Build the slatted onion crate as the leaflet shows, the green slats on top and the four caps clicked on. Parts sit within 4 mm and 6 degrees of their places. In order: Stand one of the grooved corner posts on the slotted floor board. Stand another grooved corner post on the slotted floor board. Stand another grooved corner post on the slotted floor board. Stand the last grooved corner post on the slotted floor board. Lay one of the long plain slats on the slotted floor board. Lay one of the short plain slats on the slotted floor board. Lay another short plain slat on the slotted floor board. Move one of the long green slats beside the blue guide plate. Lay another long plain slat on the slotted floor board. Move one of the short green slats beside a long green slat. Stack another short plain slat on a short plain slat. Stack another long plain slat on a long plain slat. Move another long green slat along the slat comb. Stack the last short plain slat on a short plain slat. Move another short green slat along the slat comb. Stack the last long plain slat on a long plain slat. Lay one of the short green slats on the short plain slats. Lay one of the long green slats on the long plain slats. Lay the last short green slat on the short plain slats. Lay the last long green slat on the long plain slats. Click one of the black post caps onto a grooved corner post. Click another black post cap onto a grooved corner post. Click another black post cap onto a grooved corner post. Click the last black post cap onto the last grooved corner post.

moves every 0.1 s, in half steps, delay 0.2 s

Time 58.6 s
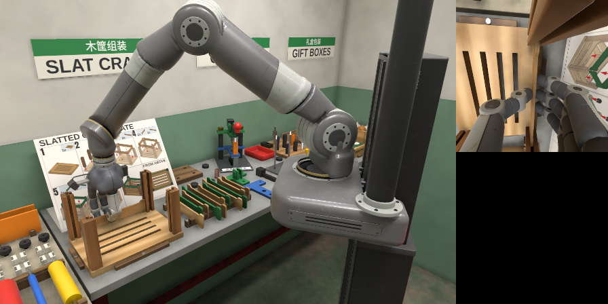C520 R408624459494600507436490576002t500490675i530515678m500515677r470515677e483490430

Rt500496500i500504500m500504500r500504500
Rt500491500i500505500m500505500r500505500
Ri500502500m500503500r500503500
Rt500493501i500501500m500501500r500500501
R500496500
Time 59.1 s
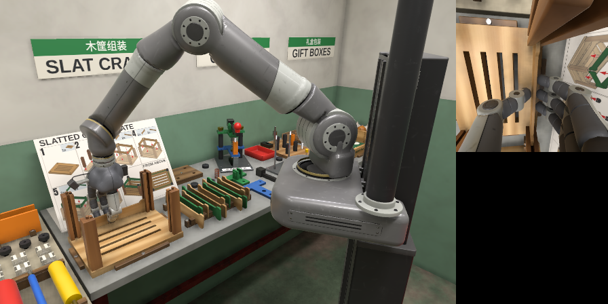C520 R408623459494600507436490576013t500484675i530519678m500520678r470520677e483490430

R502482500500498500500
R506466501502494500500t500502500i500497500m500497500r500496500
R524460502504482503500i500499499m500500501r500498499
R542460503503466505500t500507498i500497499m500498500r500496499
R564464507505448507500t500501500i500499500m500501500r500499500
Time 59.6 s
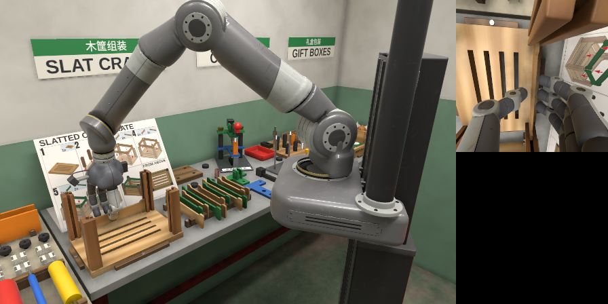C520 R409618459493599508433489573016t500480676i530519678m500519678r470518678e488485430

R580470507507436509500t500505498i500497500m500497499r500497499
R588472507506430511500t500498501i500499501m500498500r500500501
R584472508504432511500t500502500i500499500m500498500r500499500
R569478511503442509500t500507498i500498499m500496499r500496499
R555486513499454506500t500498501i500501500m500499500r500501500e554474543
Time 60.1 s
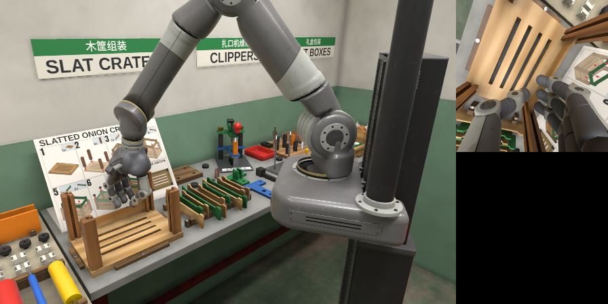C520 R429609460479598506406479526011t500483675i530516678m500517678r470516678e509467441

R546490514499460506500i500501500r500501500e544480538
R544492515499462506500i500501501m500501501
R542494517499464506500
R539496519497466506500
R535498520497468504500
